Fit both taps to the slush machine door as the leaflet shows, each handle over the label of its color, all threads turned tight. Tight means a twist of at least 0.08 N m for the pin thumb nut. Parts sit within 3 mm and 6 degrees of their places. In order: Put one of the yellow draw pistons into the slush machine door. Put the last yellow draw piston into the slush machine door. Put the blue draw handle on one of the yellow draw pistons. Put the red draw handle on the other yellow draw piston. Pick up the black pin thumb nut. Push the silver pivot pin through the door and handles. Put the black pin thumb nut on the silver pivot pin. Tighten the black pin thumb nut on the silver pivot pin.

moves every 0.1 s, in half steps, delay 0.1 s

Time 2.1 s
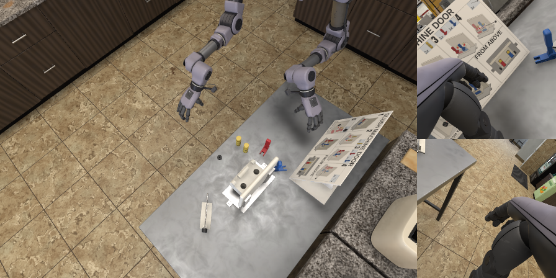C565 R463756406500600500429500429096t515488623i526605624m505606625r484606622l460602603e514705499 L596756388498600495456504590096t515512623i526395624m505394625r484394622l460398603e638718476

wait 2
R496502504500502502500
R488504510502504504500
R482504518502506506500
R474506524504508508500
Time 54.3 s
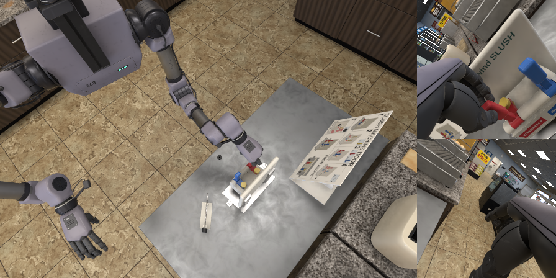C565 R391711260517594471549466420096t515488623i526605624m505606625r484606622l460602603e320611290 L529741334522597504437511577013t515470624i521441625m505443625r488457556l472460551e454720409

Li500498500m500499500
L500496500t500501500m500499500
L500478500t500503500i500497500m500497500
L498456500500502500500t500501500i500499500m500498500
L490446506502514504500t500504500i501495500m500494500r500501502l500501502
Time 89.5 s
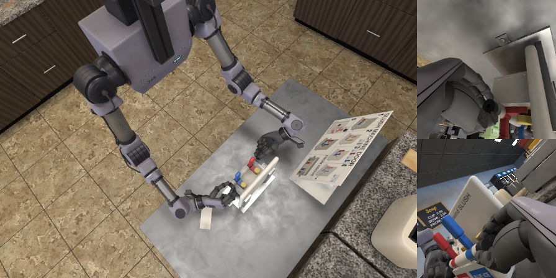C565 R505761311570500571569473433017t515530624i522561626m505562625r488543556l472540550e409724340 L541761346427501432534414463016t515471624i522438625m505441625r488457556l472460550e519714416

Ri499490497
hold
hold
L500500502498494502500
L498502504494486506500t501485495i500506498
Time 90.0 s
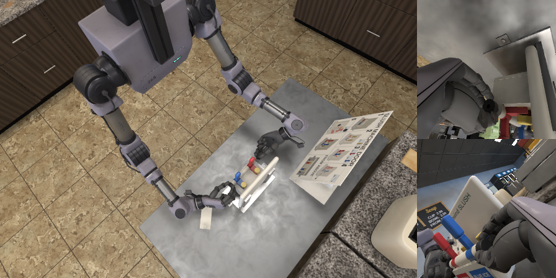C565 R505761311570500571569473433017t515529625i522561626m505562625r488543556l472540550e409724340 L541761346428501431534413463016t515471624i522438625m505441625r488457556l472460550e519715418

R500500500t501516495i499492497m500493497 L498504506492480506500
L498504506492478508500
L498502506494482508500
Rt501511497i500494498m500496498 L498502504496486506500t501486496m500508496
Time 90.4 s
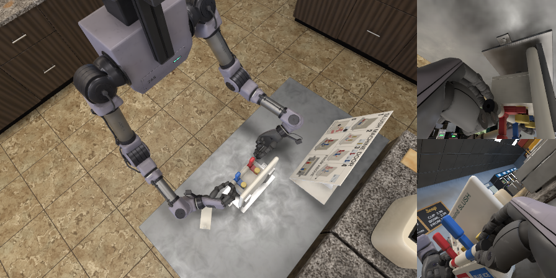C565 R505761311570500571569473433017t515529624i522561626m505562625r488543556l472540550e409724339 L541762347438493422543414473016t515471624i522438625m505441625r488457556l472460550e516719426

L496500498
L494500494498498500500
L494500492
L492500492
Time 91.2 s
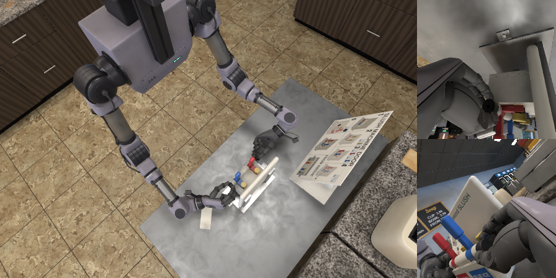C565 R505761311570500572570478432018t515529624i522561626m505562625r488543556l472540550e406725342 L539761345442490419542412480016t515471624i522439625m505442624r488457556l472460550e512721428

R502502502556500558500t500516495i499492497 L496502496442500444500
R504502502559502561500 L498500496440498441500
R504502502559502561500 L498498496441498439500
R502502502563500567500t501515496 L496498496435498433500
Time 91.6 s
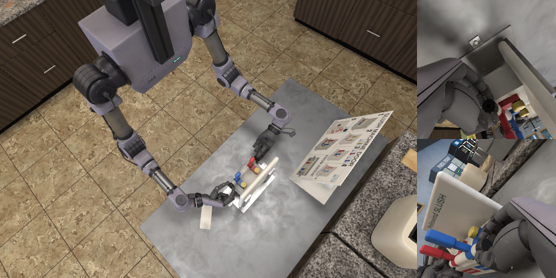C565 R505761311570500572567537435017t515529624i522561625m505562625r488543556l472540550e403727351 L539762345436483425501402521016t515471624i522439625m505441624r488457556l472460550e505724437

R502502502569500571500 L498498494431500429500
R502502504571502575500 L498498496429498427500
R504502504569500575500 L498498496429498427500
R504502504569498573500 L498498496429498429500
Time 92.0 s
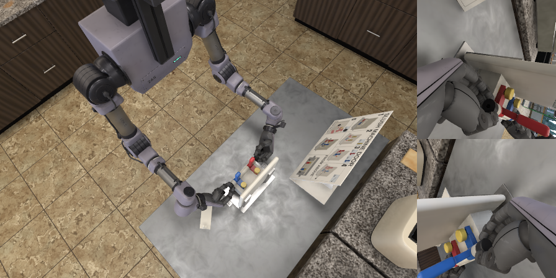C565 R505762311570499571537585464017t515530624i522561625m505563625r488543556l472540550e410726349 L538761345427483434462430560016t515471624i522438625m505441624r488457556l472460550e503725442

R502500504571498573500 L498498496429500429500
R502500504565498567500 L498498496435498433500
R502500504556498556500 L498498496444498444500
R502498504550498550500t501512497i500494498m500495498 L498498498450500450500t501488497i500504499m500505498
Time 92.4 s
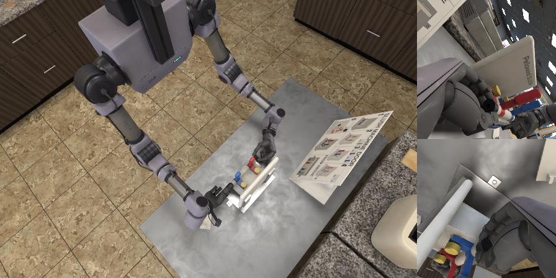C565 R505762310571499571488598513017t514530624i522561625m505563625r488543556l472540550e423721338 L538762345420490441441494580016t515471624i522439625m505441624r488457556l472460550e510723437

R502498504532498532500t500505499i500498499m500498499 L498498498468500468500t500496499i500502499m500502499
R504498504512498514500t500499500i500501500m500501500 L498498498486500486500t500501500i500499500m500500499
R502500506 Lm500499500
R502500504498500500500t500499500 L498500498502502502500i500499500
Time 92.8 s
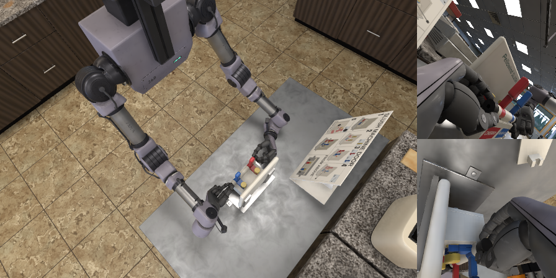C565 R505762311570500571464587535020t514528624i522562625m505564625r488543556l472540550e431716331 L538762345419496442443528577019t515473624i522438625m505441624r488457556l472460550e519718428

R500500502490500490500t500499500i500501500m500501500 L498500498512496510500t500501500i500499500m500499500
R500500500480500478500t500498500i500502500m500503500 L498502500526488516500t500502500i500497500m500497500
R498500502474500474500t500497500i500504500m500504500 L494502506532484520500t500504500i500496500m500496500
R500500500474500474500 L498498504532482522500t500503500
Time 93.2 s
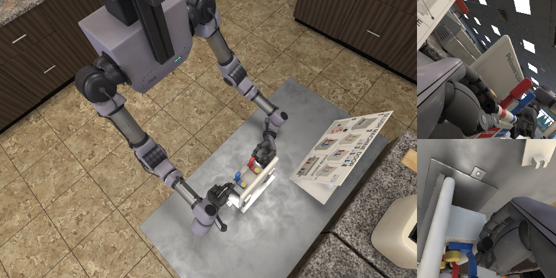C565 R505762311570500571474593526024t514527624i522564625m505566625r488543556l472540550e427719335 L538762344422497438438513577023t515474624i522436625m505438624r488457556l472460550e509723438

R502498498474500474500t500499500m500501500r500500501l500500501 L500498502532482522500t500501500m500499500
R500500500468500466500i500502500r500498504l500499504 L498498500536488528500t500498500i500499500m500496501r500502504l500501504
R498500502456500454500r500498506l501498505 L498500500546494542500t500498500i500499500r500501505l501502506
R500500500444502444500i500502500r500498506l500498505 L500500498556496554500r500500507l501502507
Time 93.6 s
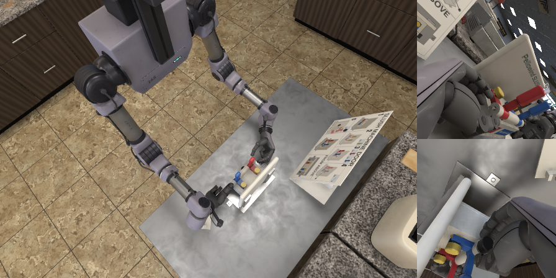C565 R505762311570500572498600503028t514525624i522567625m505568625r488542558l472539553e419723342 L538762345429500430431480570027t515476624i522433625m505435625r488458557l472461552e498726446

R500500500437502433500 L500500498565498565500m500498500r500501506l500501505
R500498500431500427500t501500500m500501500r500500503l500500503 L500500498571500573500m500499500r500501505l500500503
R502498500429502425500r500500502l500500502 L502500496571500575500i500499500l500500502
R500498500429502425500r500500502 L502500496573500575500
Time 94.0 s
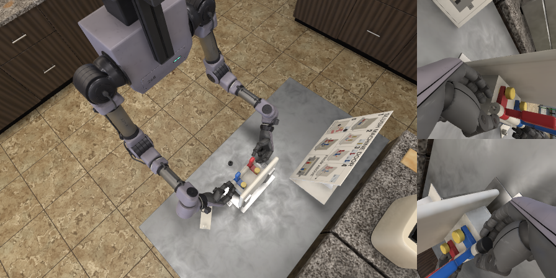C565 R505762311569500572539584462028t514525624i522569625m505568625r489540563l473538557e410726350 L538762344430500429451427548028t515475624i522432625m505432625r489459564l473462558e496727442

R498500500435502431500 L500502498569502569500
R500500500441502435500r500500501l500500501 L500500498563502565500
R500500500445500440500t500503500i500497500m500498500r500500502 L500500500557502560500t500497500i500502500m500503500r500501501
R500500500443500440500t500505500i500495500m500496501 L498500500557504560500t500495500i500504500m500504500
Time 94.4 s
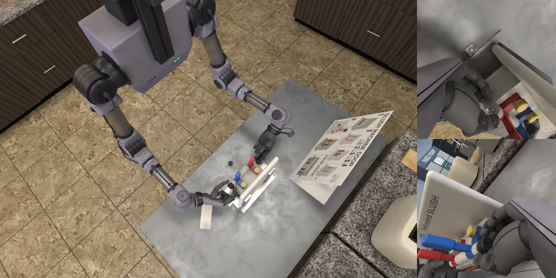C565 R505761311569500572569526433029t515525624i522569625m505568625r489540565l473538558e403727350 L538762344431500428498400502028t515475624i522431625m505432625r489459565l473462559e505723430

R500500498444502442500r500500501 L498498500558504558500m500504500
R500498496464502462500t500505500i500495500m500496501 L500496498538502538500t500496500i500504500m500505500
R500498498486500486500t500499500i500495500m500495500 Lt500496500i500504500m500504500
Ri500495500m500494500 Li500504500m500505500
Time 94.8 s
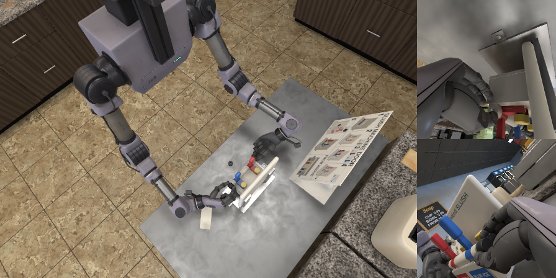C565 R505761311570500571569474432022t515527625i522564625m505564626r489540566l473538559e408724340 L538762344431500428535413466019t515470624i522435625m505436625r489460566l473462559e516717418

R500500500500500500500t500503499i500499499m500499499 Lt500496500i500504500m500505500
Rt501510498i500498499m500498499r500500499 Lt500496500i500504500m500505500
Rt501516496i500496498m500497497r500500497l500500498 Lt500496500i500504500m500505500
R500500502t501518495i499493498m500493497 Lt500496500i500504500m500505500
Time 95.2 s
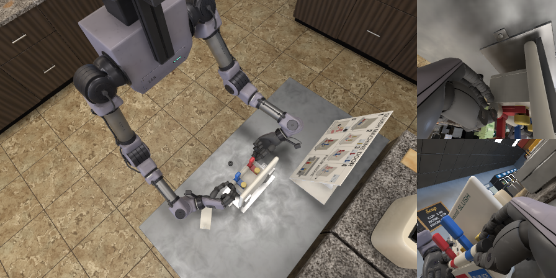C565 R505761311570500571568472432019t515528625i522562625m505562626r489540566l473538559e409724339 L538762344430500429536413465008t515465624i522441625m505443625r489460566l473462559e516716418

Rr500500497l500500498 L500500500t500496500i500504500m500505500
Rt501515496r500500497l500500498 Lt500496500i500504500m500504500
R500500500502500504500l500500498 L500500500498500498500t500496500i500505500
R502502500522498524500t502515496r500500497l500500498 L500500500478500478500t500496500i500505500
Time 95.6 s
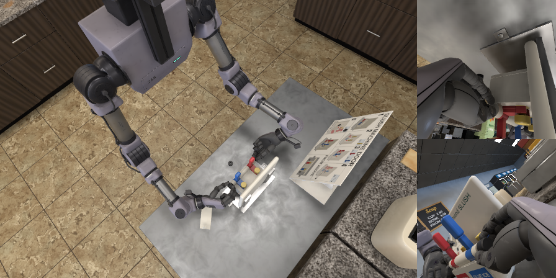C565 R505761311570500571568472433018t515529624i522562625m505562625r489540562l473538557e409724339 L538762344430500429536413465000t515461624i521445625m505448625r489460566l473462559e516716418

R502502502546498546500 L500500500454500454500t500496499i500502499m500503499r500500499
R500502502556500556500r500501497l500501498 L498502502444500444500t501491497i500504498m500505498r500500497l500500498
R500500500558502558500 L500500502442500442500t501490496i500505498
R500500498559502561500 L502498500441500439500t500496498i500502499m500503499r500500497l500500497
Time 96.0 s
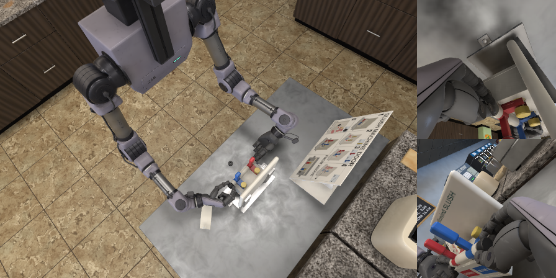C565 R505762311569500572571519432017t516529624i522562625m505562625r488541559l473539554e403727349 L538762344430500429504400496000t515458624i521447625m505451625r489460565l473462558e505723429

R500500500563502567500i499492498r500501498l500501498 L500500502435498433500t500497499m500501499r500500497
R502500500569500573500 L500500500429498427500i500502499l500500498
R502500500571500575500 L500498502427498427500r500499498l500499498
R502502500573500577500 L500498500425498425500m500502500
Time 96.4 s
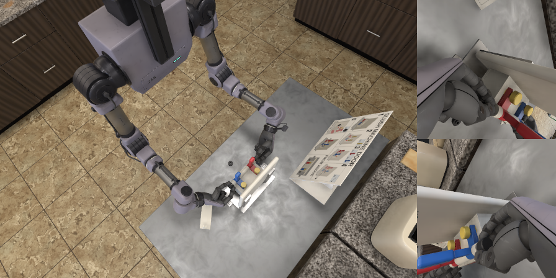C565 R505762311570499571550572452017t516529624i522562626m505562625r488542557l472540552e407727351 L538762344429500429462415538000t515458624i521447625m505451625r489460561l473462556e498726438

R502502500567498569500 L500500502433498431500m500501500r500499499
R502500500561498563500 L500502502439498437500
R500500500559498561500 L500502502440498441500m500501499
R500500500559498561500 L502500502440498441500
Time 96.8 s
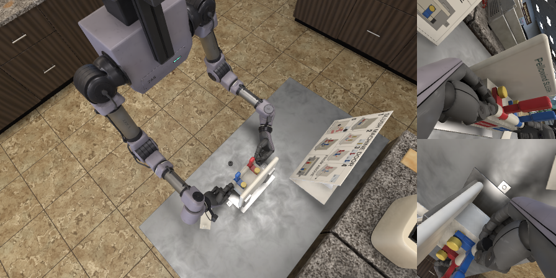C565 R505762311571500570496600504017t516529624i522562626m505562625r488542556l472540552e422722339 L537761344429500430431481570000t515458624i521447625m505451625r489459560l473461555e499726445

R500498500556498556500t500512497i500494498m500494498r500501499l500501499 L502500502444498444500m500503499
R500498502538498536500t500505499i500498499m500498499r500501500l500500499 L502498500462498462500t500501500i500499500m500498500r500500501l500500501
R500498502514496514500t500499500i500501500m500501500r500499500l500499500 L502498500486500486500t500509501i501491501m500489501r500501504l500501503
Rr500499501l500499501 Lt500515501i501486501m500485501r500501505l500501504
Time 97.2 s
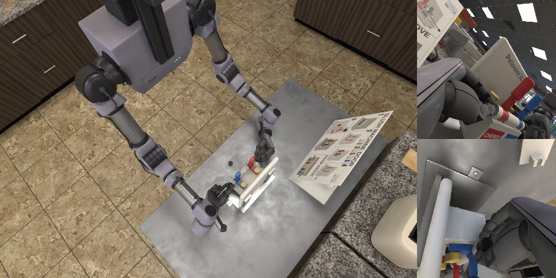C565 R505762311571500570466587534018t515529624i522562625m505562625r488543556l472540551e430717332 L538761344430500428431526567000t515458624i521447625m505451625r489459560l473461555e507724440

R502498500498500496500t500499500i500501500m500501500 L500502502504500504500t500515500i501486500m500483500r500501505l500501504
R500500500478500476500t500499500i500501500 L500502500524502524500
R500500500454500454500t500498500i500503500m500503500 L498502500546502546500r500500501
R498500502444500442500t500496500i501506500m500505500r500499502l500500502 L498500500556500556500i500499500
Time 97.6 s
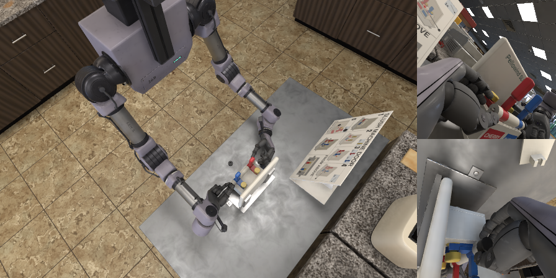C565 R506762311570500571470591529022t515527625i522564626m505564626r488542557l472539552e429718333 L538761344429500429430518570025t515473625i522433625m505433625r489460566l473463559e505724441

R500500500443500440500t500498500m500504500r500499505l500499504 L500500500560498559500
R502498498443500440500r500499505l500499505 L502498498560498559500
R502498500437500433500i500500499r500499506l500499504 L502498498563498565500
R500500502431502427500i500499500r500499505l500499503 L500500498569500573500
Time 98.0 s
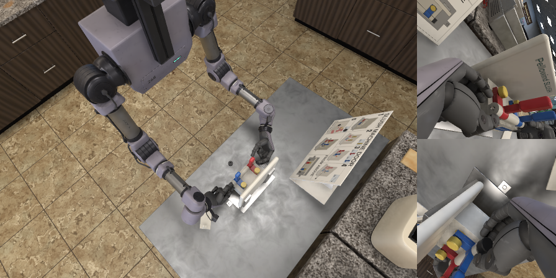C565 R506762311570500572514598487029t515525625i522569626m505568626r489541561l473538556e417725345 L537761344429500429436457564028t515475624i522431625m505431625r489460566l473463560e496727445

R500498502431502425500i500499500l500499502 L502502498571500573500
R500498500429502423500 L502502498573500573500
R500500500435502429500l500500501 L500502498567500569500
R500502502439502435500 L500500500563502565500
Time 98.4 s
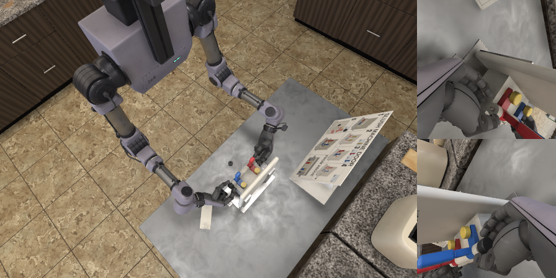C565 R505761311569500572559557443029t515525625i522569625m505568625r489540566l473537559e405727351 L538762344430500428474407525028t515475624i522431625m505431625r489460566l473463560e499726436

R500500500443502440500t500504500i500497500m500497500 L500500500559504563500t500497500i500503500m500503500
R500500500444500442500t500506500i499495500m500495500 L500500500557504560500t500495500i500505500m500505500
R500500500444500444500i499495500 L500498500556502556500
R500498498462502462500t500505500i499494500m500496501 L500498500538502538500t500496500i500505500m500505500
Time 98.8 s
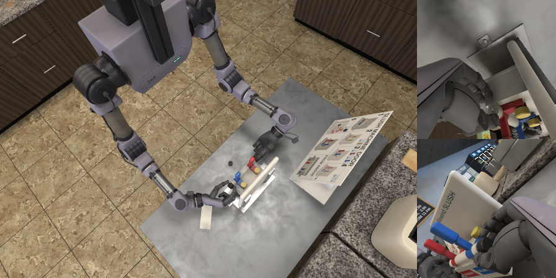C565 R505762312569500572572496431023t515528625i522566625m505565625r489540566l473538559e405726345 L538762344430500428520404481024t515473624i522434625m505434625r489460566l473463560e511720423

R500498498486502484500t500500499i499494500m500501500 Lt500496500i500505500m500505500
Rt500501499i499494500m500501500 Li500505500
R500500500502500502500t500506499i500498499m500497499 L498500500498502498500t500496500i500505500m500505500
R502502500522498524500t501513497i500496498m500494498r500500498l500500499 L500498498478502478500t500496500i500505500m500505500
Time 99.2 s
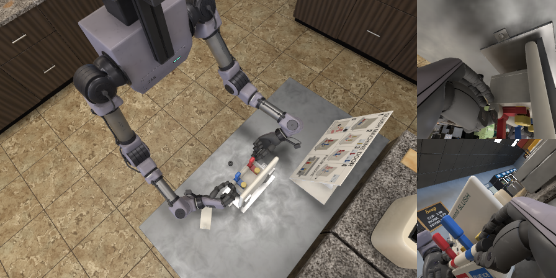C565 R505761311570500571568473432021t515527625i522561626m505564625r489540566l473538559e409724339 L538762344430500428536413465013t515468624i522440625m505440625r489460566l473463560e516716418

R500502502546498546500r500500497l500500497 L500500500454500454500t500496500i499505500m500505500
R498502504556500558500t501512497i500497499m500497499 L496502504442500444500t500496500i499506500m500505500
R500500500557502560500i500495498m500496498r500500497 L500500502441500439500t500496500i500505500m500505500
R502500498559502561500t500511497i499493498m500494498r500500497l500500498 L502498498439498437500t500496500m500504500
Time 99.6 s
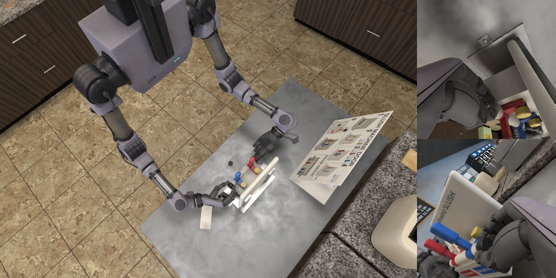C565 R505762311569500572572512431018t515530624i522562626m505563625r489540563l473538557e403726347 L537762344429500429509401491003t515463624i521446626m505445625r489460566l473463560e508722426

R502500500565500567500t500513497m500493498l500500498 L500498500435498435500t500496500m500503500
R502500500569500573500t501515496i499492498m500493498r500500497l500500498 L498498500431500429500m500501500
R502500500569500575500t501516495m500492497l500501498 L500498502427498427500t500495499i500504499m500503499l500500499
R500502500571500575500r500501497l500501498 L500500502425498425500t501490497i499506498m500505498r500500498l500500498
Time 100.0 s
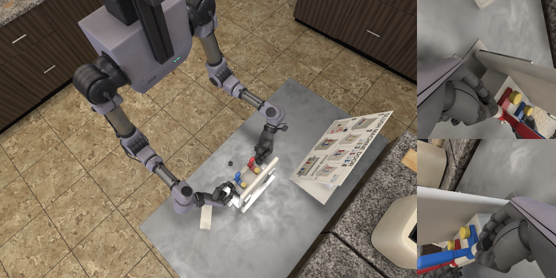C565 R505762311570500571549573452018t515529625i522562625m505562625r489540560l473538555e407727351 L537761343429500430462415538000t515460625i521448626m505449625r489460566l473463560e498726438

R500502500567500569500t502516496l500501498 L500502502433498431500t501490496r500500497l500500497
R502500500563498565500l500501498 L500502502437498437500t500495498i500505498m500503499
R502500500559498561500r500501499 L500502502440498441500t501494498r500500497l500500498
R502500502559498561500 L502500502441498439500l500499498
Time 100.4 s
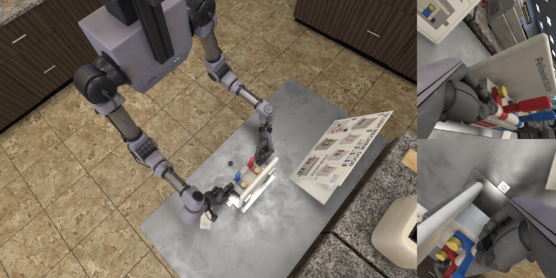C565 R505762311571500570496600504017t515530625i522562626m505562625r488541557l473539552e422722339 L537761344429500430431481570000t515458624i521452625m505451625r489460563l473463557e499726445

R500500502556498556500t501513497i499493498m500494498l500501499 L502500502444498444500t501494498r500499498
R500498502538498536500t500505499i500498499m500498499l500501500 L504498500462498462500t501499499i500499500m500498499r500499500l500499500
R500498500516498514500t500500499i500501500m500501500r500499501l500500501 L504498500484498484500t500508500i501486502m500488500r500500503l500500503
Rt500499500l500499501 L500500502496500498500t500515500i502481501m500485501r500500505l500501504
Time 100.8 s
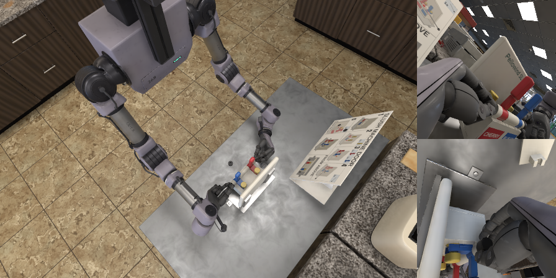C565 R506762311571500570466587534018t515529625i522562626m505563625r488542557l472540551e430717332 L537761344430501429431526568000t515459624i520452625m505451625r489460561l473462555e507724440

R500498500496498496500t500499500i500501500m500501500 L500502500502500504500t500515501m500483501
R502498500476498476500t500499500i500501500 L500502498524502524500i501490499r500500502
R500500500454500454500t500498500i500503500m500503500 L498502500546502546500l500500501
R498502504446500444500t500496500i501506500m500505500r500500502l500499502 L498500502556500556500
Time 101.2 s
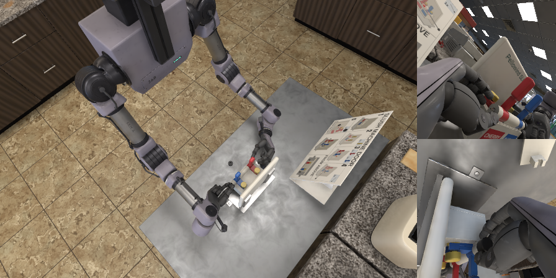C565 R506762311570500571475594524022t515527625i522564626m505565626r488541557l473539552e426720336 L537761343429500430430511571026t515474625i522433625m505432625r489460566l473463559e502725443

R500500502443500440500t500497500i501506500r500499505l500499504 L500498500558498558500
R502498498443500440500t500499500m500502500r500499506l500499505 L504498498558498558500
R500498500439502433500r500500506l500499505 L502500500563498565500
R500498500433502427500 L502500498569500571500
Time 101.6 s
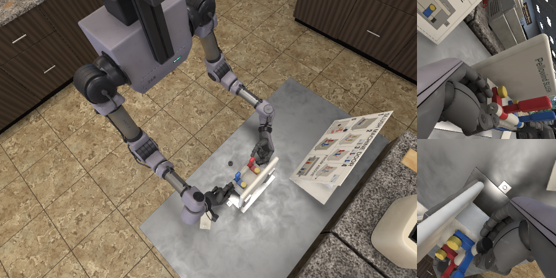C565 R505762311570500572514598486030t515524625i523570626m505569626r489540562l473538556e416725345 L537761344429500429436457564028t515475625i522431625m505431625r489460566l473463560e496727445

R500498502429502425500i500499500l500500502 L502502498573500575500
R502498500427502423500r500500501l500500501 L502502498575500575500
R500500500433502429500i500498500 L500502500569500569500
R500500500439502435500 L500500500563502565500
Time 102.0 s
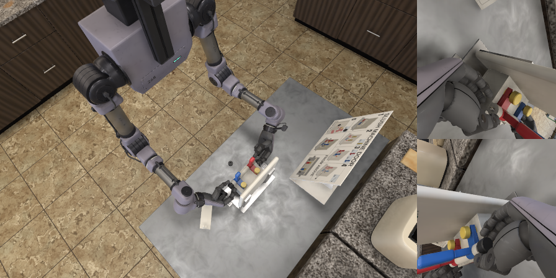C565 R505761311569500572559557443029t515525625i522569626m505568625r489540565l473538559e405727351 L537762344430500428475407525028t515475625i522431625m505431625r489460566l473463560e499726436

R500502502443502438500t500505500i500496500m500497500 L500500500559502563500t500494500i500502500m500503500
R500500500445500440500t500507500i499494500m500495500 L500500498558502558500t500492500i500504500m500505500
R500500500444500442500i499494499 L500500500556504558500m500505500
R500498498462502462500i499494499m500495500 L500498500536504538500t500494499i500504500m500505500
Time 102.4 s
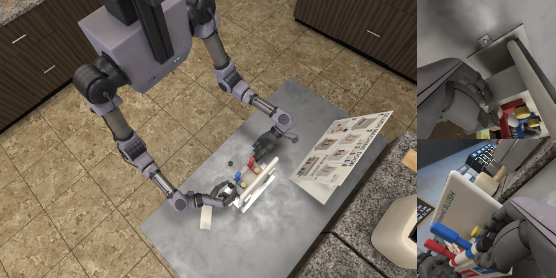C565 R505762312569500572572496431022t515528625i522566626m505565625r489540566l473537559e405726344 L537762344431500428520404480022t515470625i522433625m505434625r489460566l473463560e511720423

R500498498t501504499i500498500m500499500 L500498500514502516500t500494500i500504500m500505500
R498500500498500498500t501511497i500497499m500498499r500500499l500500499 L494500502504502504500i500504500m500505500
R500500500t502516495i500494498m500496497r500500497l500500497 Lt500496500i500504500m500505500
Rt502516495i499491497m500493497 Lt500495500i500504500m500505500
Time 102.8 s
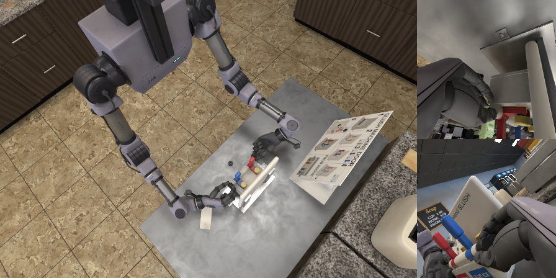C565 R505761311570500571568472432019t515529625i522563626m505564626r489540566l473537559e409724339 L537762344430500429536414465009t515463625i522438625m505440626r489460566l473463560e516716417

Rr500500497 Lt500495500i500504500m500506500
Rr500500497l500500498 L502500502t500502500i500501500m500499500
Rl500500498 L506500520t500509499i500497500m500493499
Rm500495498r500500497l500500498 L510500544t500514499i501492500m500489500
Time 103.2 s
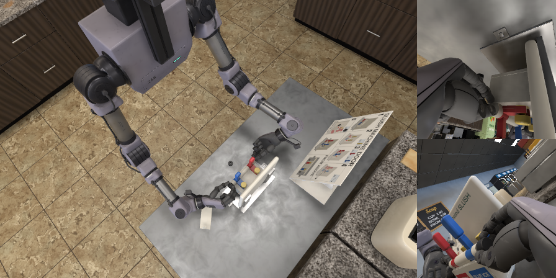C565 R505761311570500571568472433018t515530625i522562625m505562625r489540562l473537556e409724339 L537762344430500429535413465001t515459625i521442625m505446626r489460566l473463560e516716417

Rt501516495i499493498r500501497l500501498 L517502572t500514500i501490500m500488500
L523502590i501492500
L521500590
Rr500501498l500501498 L517498578
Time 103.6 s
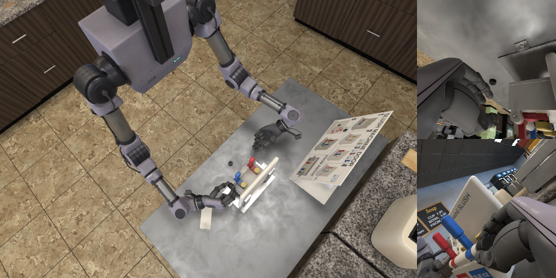C565 R505761311570500571569472433018t514530625i522562625m505562625r488541558l473538553e409724339 L541762358430501429535413464027t515474624i522432625m505432625r489460566l473463560e517719430

L514500554
L510500536
L506500520
Rr500501499l500501499
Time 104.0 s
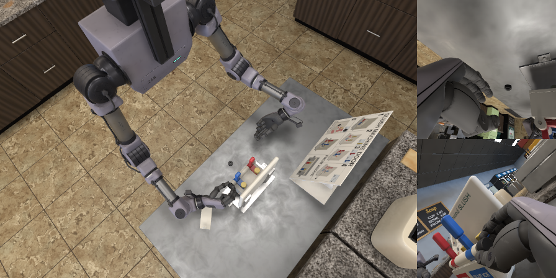C565 R505761311570500571569472433018t514530624i522562625m505563625r488542556l472539552e409724339 L544762371430500429535414464030t515476625i522431625m505431625r489460566l473463560e519719441

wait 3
Rt502512497i500494498m500496498
Rt501505499i500498499m500498499
Rt500499500i500501500m500501500
hold
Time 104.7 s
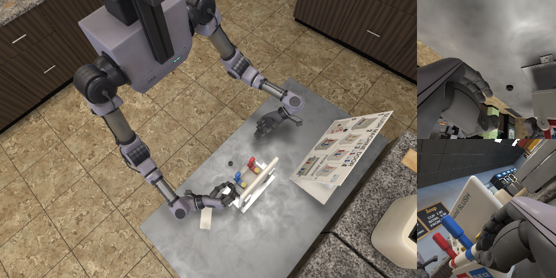C565 R505761311570500571568472433019t514529625i522563625m505563625r488543555l472540551e409724339 L544762372430500429536414465030t515476625i522431625m505431625r489460566l473463560e519719442

Ri500501500m500501500
R500500498t500499500i500501500m500501500
R492500490t500498500i500503500m500503500
R482500482t500494499i501507500m500506500r500499503l500499502
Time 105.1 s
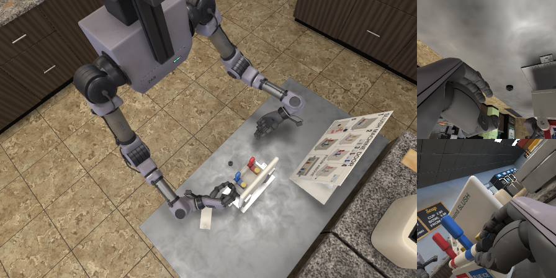C565 R505761311570500571568472433022t514527625i522564625m505564625r488543555l472540551e409724339 L544762372430500429535414465030t515476625i522431625m505431625r489460566l473463560e519719442

R474500476t501494499m500506500r500498506l501498505
R474500474t501496499r500497507l501498507
R478500478t501499500i500502500r500498506
R484500482r500499505l500500504
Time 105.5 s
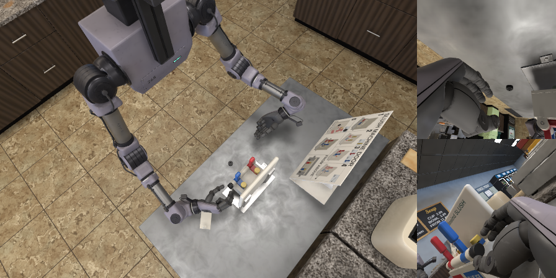C565 R500761306570500571568472433034t515521624i523571625m505570625r489540562l473538556e407723336 L544762372430500429536414465030t515476625i522431625m505431625r489460566l473463560e519719442

R492500492l500500502
hold
hold
R500500500
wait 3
R502500502
hold
